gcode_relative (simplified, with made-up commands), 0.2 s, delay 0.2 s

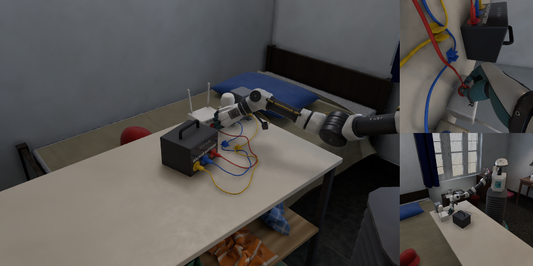R 663 -567 39, 60 -45 -66, 60 80 0, 0, tips 17 39 124, 17 58 126, 7 45 62, -10 43 56, -22 42 51. Base. Camera 481 705 767, 17 -84 -51, -98 -19 -1

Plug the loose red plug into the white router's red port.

G91 G1 X-0.7 Y0.5 Z0.6
